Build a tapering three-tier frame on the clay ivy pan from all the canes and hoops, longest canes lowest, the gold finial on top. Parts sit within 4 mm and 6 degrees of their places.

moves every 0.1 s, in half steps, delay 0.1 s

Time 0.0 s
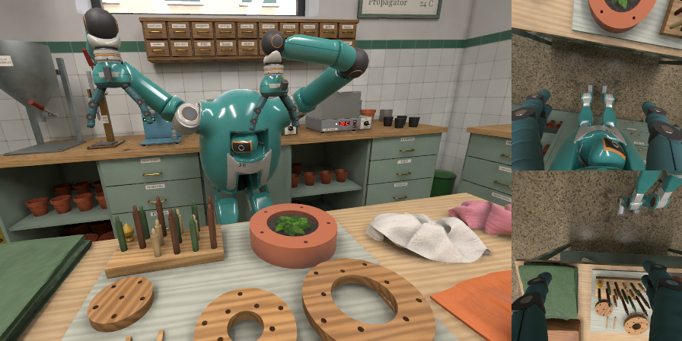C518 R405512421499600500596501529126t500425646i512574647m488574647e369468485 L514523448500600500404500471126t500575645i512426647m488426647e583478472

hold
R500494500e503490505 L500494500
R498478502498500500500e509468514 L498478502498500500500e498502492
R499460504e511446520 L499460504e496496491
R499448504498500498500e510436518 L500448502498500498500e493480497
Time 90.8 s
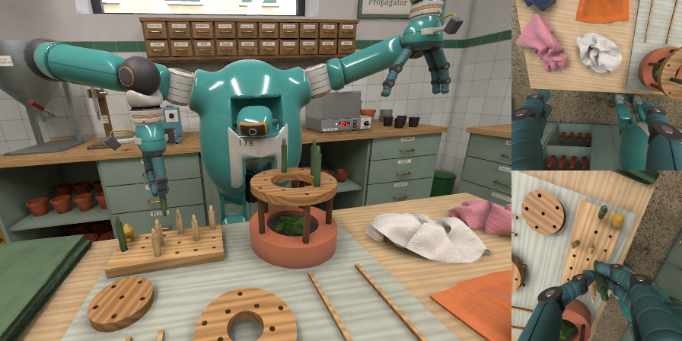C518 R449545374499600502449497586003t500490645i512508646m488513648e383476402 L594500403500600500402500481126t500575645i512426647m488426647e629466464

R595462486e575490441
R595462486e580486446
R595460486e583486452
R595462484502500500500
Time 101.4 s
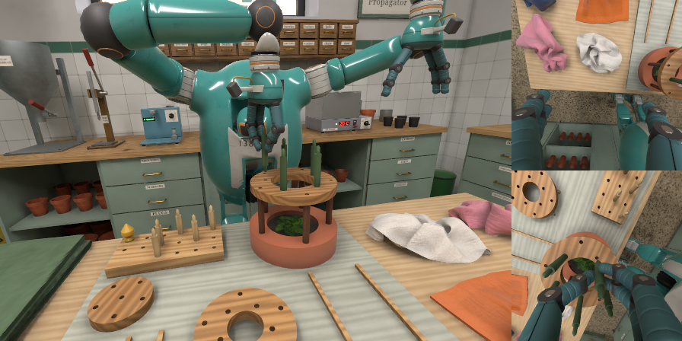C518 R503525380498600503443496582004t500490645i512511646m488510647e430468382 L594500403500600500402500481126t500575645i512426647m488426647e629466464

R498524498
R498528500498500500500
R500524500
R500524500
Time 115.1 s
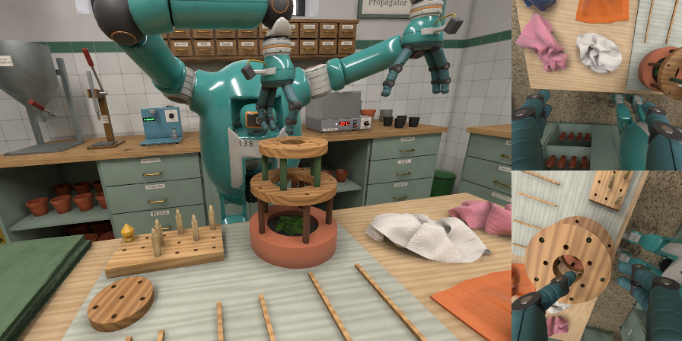C518 R511517389501600499447502585058t500462645i512537647m488537647e435461384 L594500403500600500402500481126t500575645i512426647m488426647e629466464

R438498492t500512500i500488500m500487499
R417514490502502500500t500512500i500488500m500487499e417506510
R405520489502502500500t500502500i500498500m500498500e406510517
R403522488504502502500t500507498i500494498m500494498e407514521
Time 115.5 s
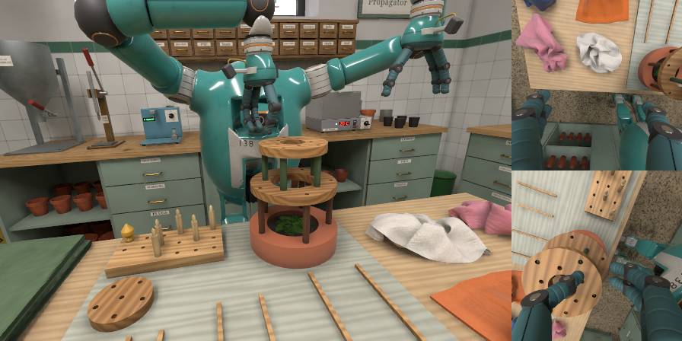C518 R496517388501600500448501585030t500476645i512524647m488523646e419463386 L594500403500600500402500481126t500575645i512426647m488426647e629465465

R405526489t500505500i500495500m500495500
R409534489t500504500m500496500
R423550490502500502500t500502501i500497501m500497501
R438570492t500504499i500496499m500497499
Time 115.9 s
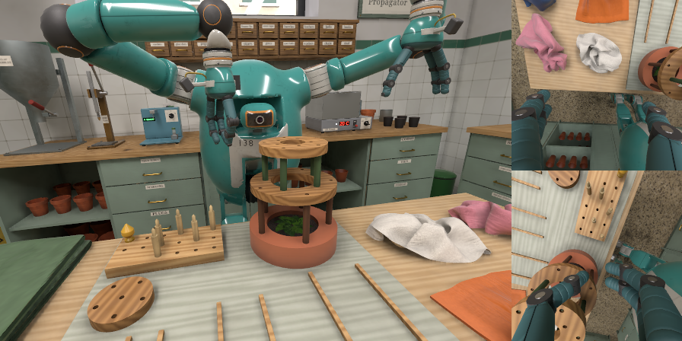C518 R476524385500600501449499586021t500481645i512519647m488519646e400468392 L594500403500600500402500481126t500575645i512426647m488426647e629465465

R462588496t500511496i500492497m500492497
R484596498t500500501i500499500m500500501
R496596500m500502501e503542488
R500588500500502500500
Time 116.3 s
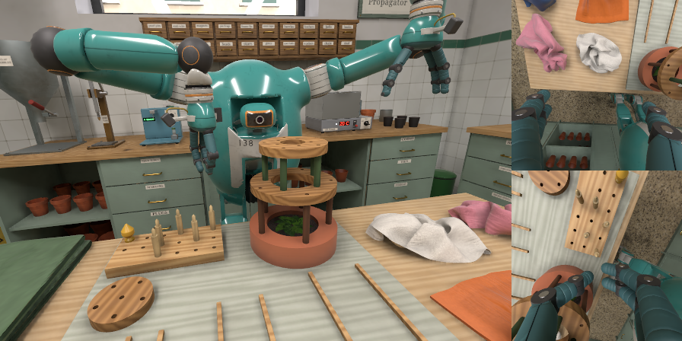C518 R468544385499600502449498586012t500486644i512515646m488515646e396477392 L594500403500600500402500481126t500575645i512426647m488426647e629466464

R502568500
R500546500t500499500i500501500
R500524502
hold
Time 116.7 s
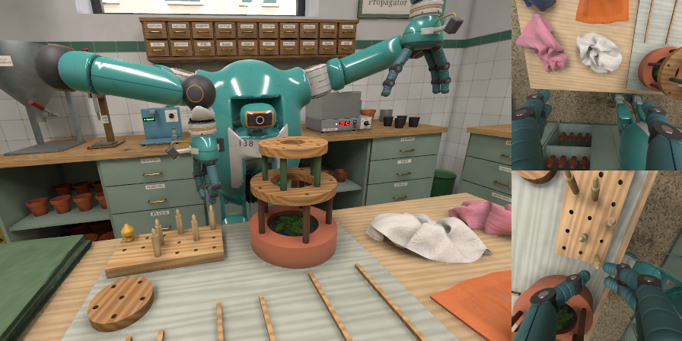C518 R468557385499600502449497586018t500482646i512517646m488518646e397483390 L594500403500600500402500481126t500575645i512426647m488426647e629466464

hold
hold
hold
R500524498
R500548498
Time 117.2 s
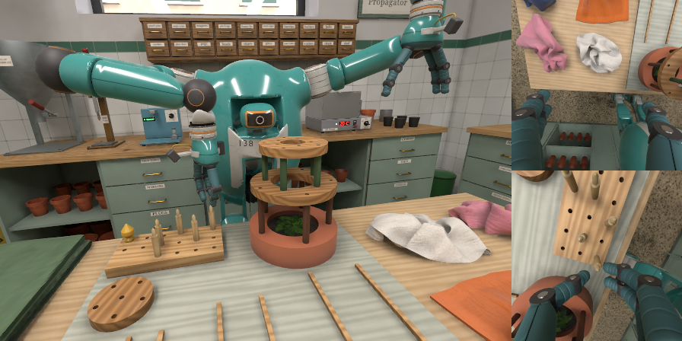C518 R468558385499600502449498586019t500482646i512517646m488518646e397485390 L594500403500600500402500481126t500575645i512426647m488426647e629466464

R500554498
R500544500
R500526500
R500508500
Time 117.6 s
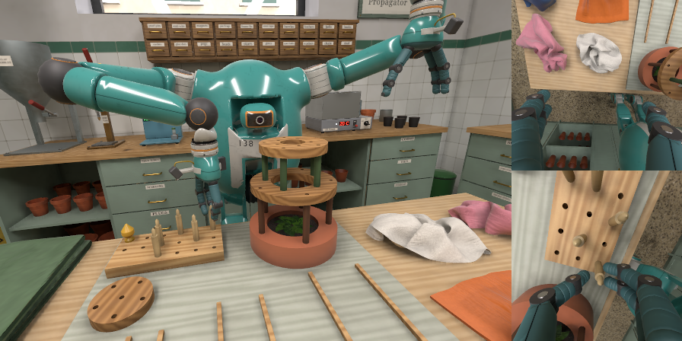C518 R468569384499600502449497586019t500482646i512517646m488518646e398490389 L594500403500600500402500481126t500575645i512426647m488426647e629466464

hold
hold
Rt500505500i500496500m500496500
R500500500t500506500
Ri500495500m500496500
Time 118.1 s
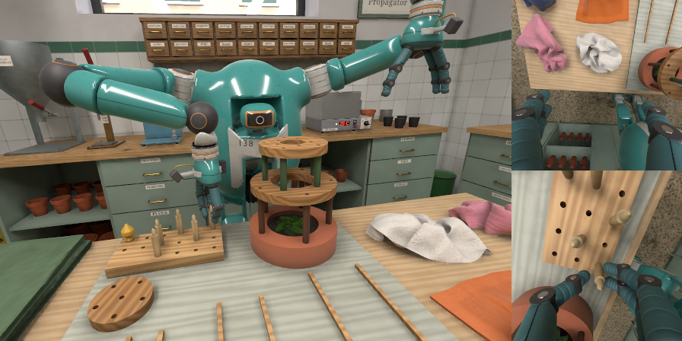C518 R469569384499600502449498586015t500484646i512516646m488516646e398490389 L594500403500600500402500481126t500575645i512426647m488426647e629466464

Rt500506500i500495500m500495500
Rt500506500i500495500
Rt500506500i500495500m500495500
Rt500502499i500499500m500499500
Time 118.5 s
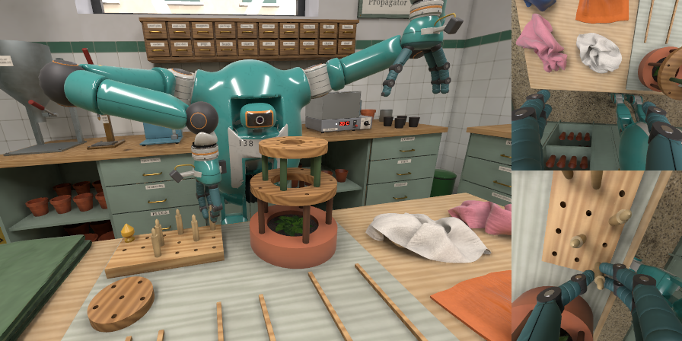C518 R469569384499600502449498586005t500490646i512511647m488512647e398490389 L594500403500600500402500481126t500575645i512426647m488426647e629466464

Rt500503498i500498499m500498499
R500498500
R500486500t500505498i500495498m500496498
R500470500m500496499
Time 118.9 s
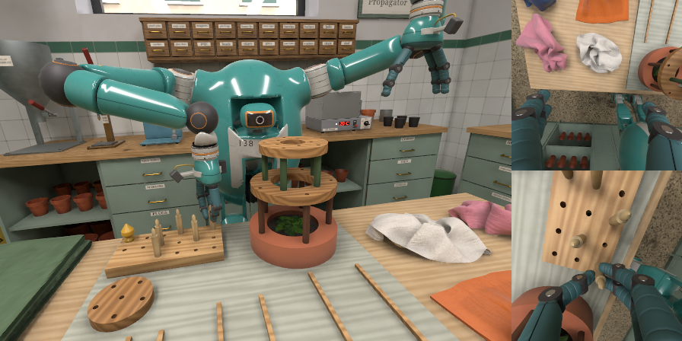C518 R469568384499600502449497586004t500490646i512511647m488512647e398490389 L594500403500600500402500481126t500575645i512426647m488426647e629466464

R500456500e498468504
R500444500
R500426498
R500408498
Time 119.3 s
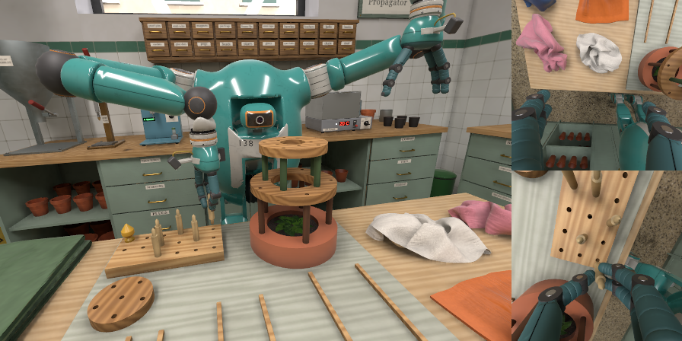C518 R469558384499600502449498586003t500490646i512510647m488511647e397482390 L594500403500600500402500481126t500575645i512426647m488426647e629466464

R500398498
R500398500
R500398500e501446514
R502398498
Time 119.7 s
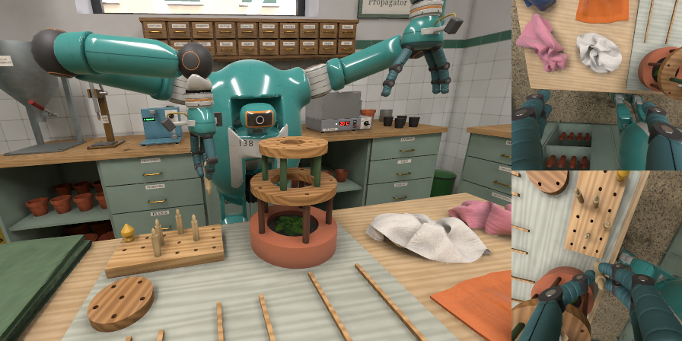C518 R469535384499600502449498586003t500490646i512510647m488511647e396470394 L594500403500600500402500481126t500575645i512426647m488426647e629466464

R512400497
R529404495
R555424491
R579446490
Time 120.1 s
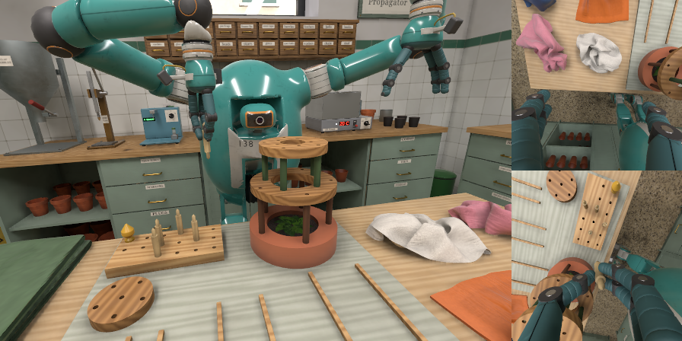C518 R473514384499600502449498586003t500490646i512510647m488511647e403462392 L594500403500600500402500482126t500575645i512426647m488426647e629466464

R594466489
R600480488500500502500e599482474
R600488486e602484480
R602488486500500500500
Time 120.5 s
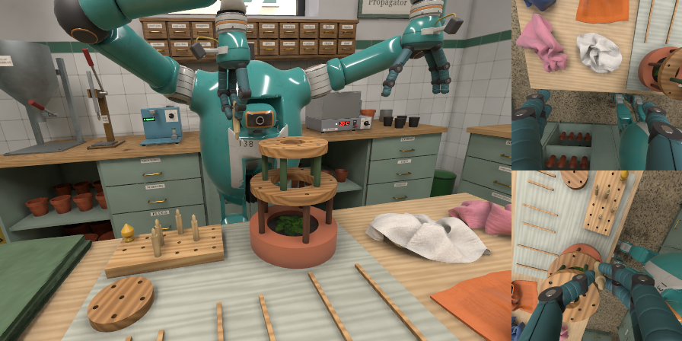C518 R494506381498600503449497586003t500490646i512510647m488511647e424458387 L594500403500600500402500481126t500575645i512426647m488426647e629465464

R602490488
R602486488
R598486488
R590490489
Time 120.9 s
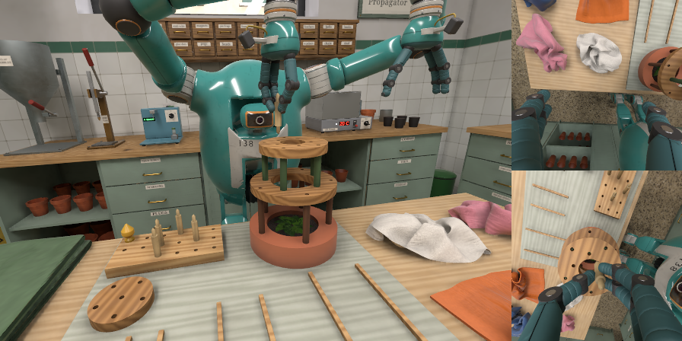C518 R516504378498600503449496586003t500490646i512510647m488511647e447457386 L594500403500600500402500481126t500575645i512426647m488426647e629466464

R563504492
R533516495
R510514497
hold
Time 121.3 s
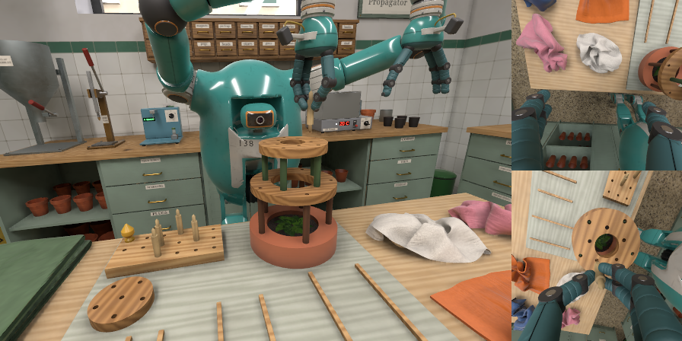C518 R528505377498600503449496586003t500490646i512510647m488511647e457458387 L595500403500600500402500482126t500575645i512426647m488426647e629466464

hold
hold
hold
R500512500502500500500
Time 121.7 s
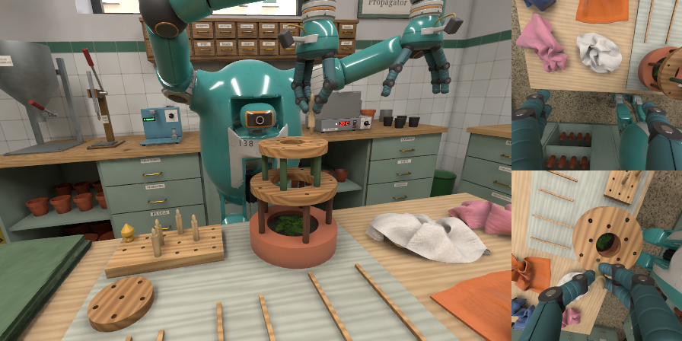C518 R528505377498600503449497586003t500490646i512510647m488511647e457458387 L594500403500600500402500481126t500575645i512426647m488426647e629466464

R500522502504500500500
R500526502
R500522500502500500500
R500524500
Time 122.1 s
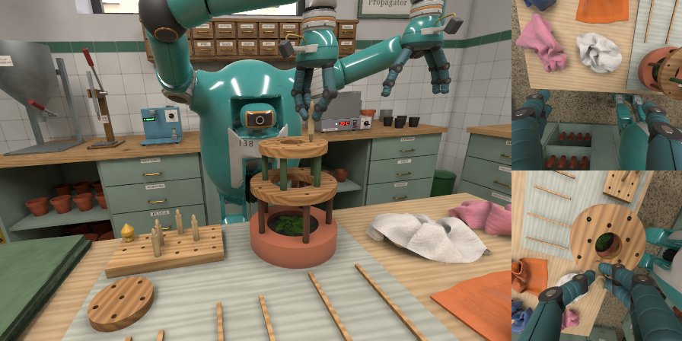C518 R528510377498600505449495586003t500490646i512510647m488511647e456461386 L594500403500600500402500481126t500575645i512426647m488426647e629466464

R500526500
R500516500
hold
R500502500
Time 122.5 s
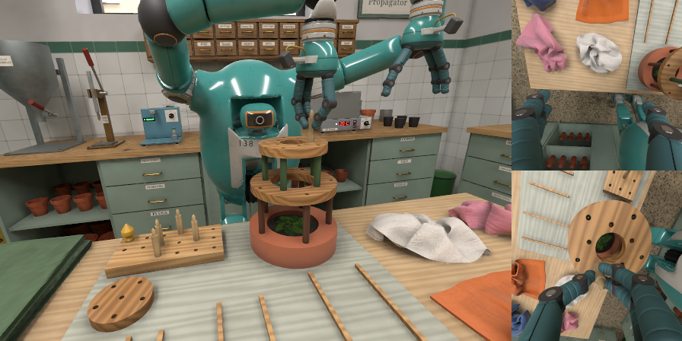C518 R528513377498600505449495586003t500491646i512510647m488511647e456463385 L594500403500600500402500481126t500575645i512426647m488426647e629466464

hold
Rt500503499i500497499m500497499
Rt500501500i500499500m500499500
Rt500499500i500501500m500501500
Rt500498500i500502500m500502500
Rt500497500i500504500m500504500
Rt500496500i500505500m500505500
Rt500493500i500508500m500508500
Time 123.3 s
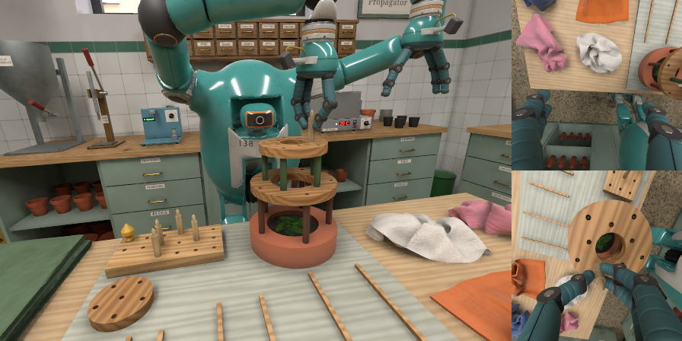C518 R528514377498600505449494586010t500487646i512514647m488514647e456463385 L594500403500600500402500481126t500575645i512426647m488426647e629466464

Ri500504500m500504500
Rm500501500
hold
R500496500
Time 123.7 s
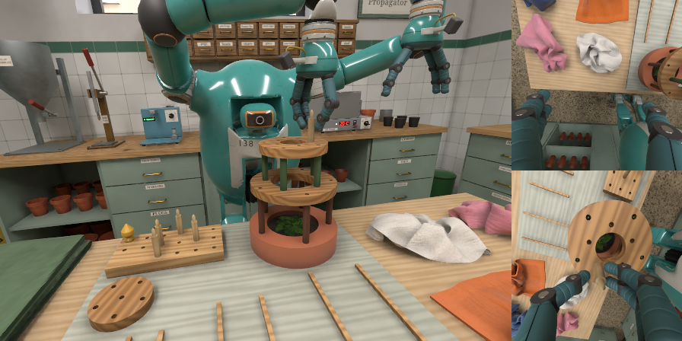C518 R528514377498600505449494586019t500482646i512518647m488518647e456463385 L594500403500600500402500481126t500575645i512426647m488426647e629466464

R500476500
R494458499
R470466499
R442486496
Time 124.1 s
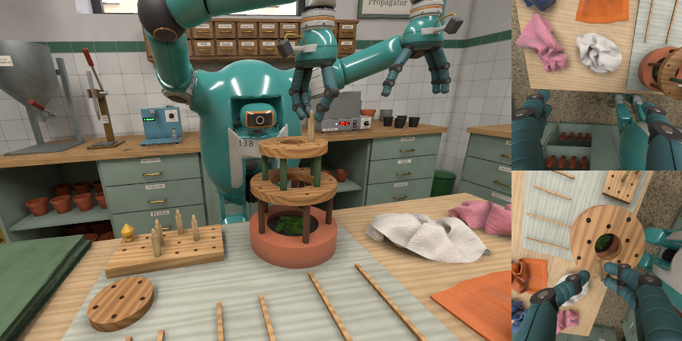C518 R525507377498600505449495586019t500481646i512518647m488517647e454460386 L595500403500600500402500481126t500575645i512426647m488426647e629466464

R418514494
R408536493498500500500
R406546495
R406546495
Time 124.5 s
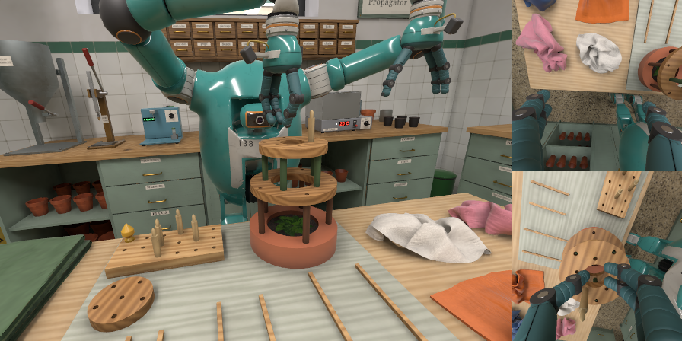C518 R506513375498600504449496586019t500481646i512518647m488517647e434463383 L594500403500600500402500481126t500575645i512426647m488426647e629466464

R406546495e407518507
R406546495500500500500
R406546495
R406548493
